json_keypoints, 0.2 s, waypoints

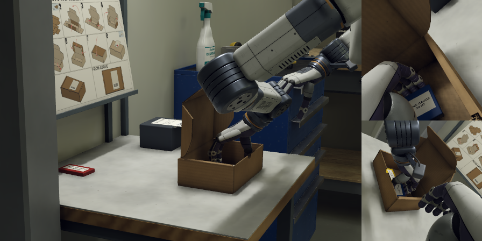R 320 -199 146, 21 23 -95, 62 72 31, 61, tips 15 9 125, 21 85 126, 4 84 125, -12 85 122, -27 87 110. L 427 -26 20, 3 0 -100, -100 2 -3, 51, tips 15 -12 124, 21 -79 125, 4 -79 125, -13 -78 122, -27 -76 109. Base. Camera -64 1410 477, 40 -89 -22, -91 -41 1
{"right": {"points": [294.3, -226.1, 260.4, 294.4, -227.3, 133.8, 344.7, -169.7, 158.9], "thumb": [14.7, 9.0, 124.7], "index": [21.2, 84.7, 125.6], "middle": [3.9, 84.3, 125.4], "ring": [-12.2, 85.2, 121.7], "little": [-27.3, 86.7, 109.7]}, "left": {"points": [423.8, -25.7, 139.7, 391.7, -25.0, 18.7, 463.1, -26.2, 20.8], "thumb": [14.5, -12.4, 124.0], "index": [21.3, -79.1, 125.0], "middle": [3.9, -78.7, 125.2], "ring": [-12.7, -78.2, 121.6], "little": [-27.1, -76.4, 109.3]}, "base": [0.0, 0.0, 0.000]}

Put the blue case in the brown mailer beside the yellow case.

{"right": {"points": [294.7, -226.0, 260.5, 294.6, -227.3, 133.9, 345.1, -169.5, 159.0], "thumb": [14.8, 9.0, 125.0], "index": [21.3, 85.2, 125.8], "ring": [-12.2, 84.8, 121.7]}, "left": {"points": [424.4, -25.7, 140.1, 399.3, -25.1, 19.4, 456.3, -26.0, 20.9], "thumb": [14.7, -25.8, 122.6], "index": [21.2, -72.5, 124.4], "middle": [4.1, -75.7, 125.0], "ring": [-12.1, -75.6, 120.8], "little": [-27.2, -76.2, 109.3]}, "base": [0.0, 0.1, 0.000]}
